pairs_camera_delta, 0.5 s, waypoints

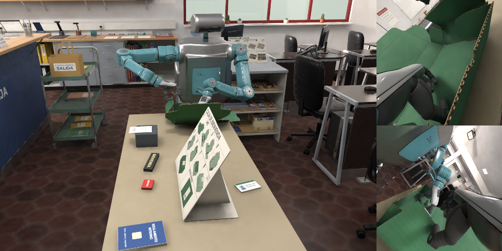R -75 -160 1886, 36 91 19, 92 -38 5, 26, tips 16 18 106, 16 76 108, 6 43 74. L 83 -50 1961, 0 92 39, 39 -36 85, 28, tips 16 -17 106, 16 -77 107, 6 -43 74. Base. Camera 715, 0 -92 -39

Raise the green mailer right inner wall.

R: position x=+21 y=+1 z=+3 rotation rx=-0.2 ry=+0.2 rz=-0.4 grip=+2 thumb thumb_x=+0 thumb_y=-1 thumb_z=+1 index index_x=+0 index_y=+1 index_z=+0 middle middle_x=+0 middle_y=+0 middle_z=+0 | L: position x=+1 y=+9 z=+5 rotation rx=+1.4 ry=+0.5 rz=-0.7 grip=+5 thumb thumb_x=+1 thumb_y=+0 thumb_z=+0 index index_x=-2 index_y=-9 index_z=+4 middle middle_x=+0 middle_y=+0 middle_z=+0 | base forward=+0 left=+0 turn_left=+0.0
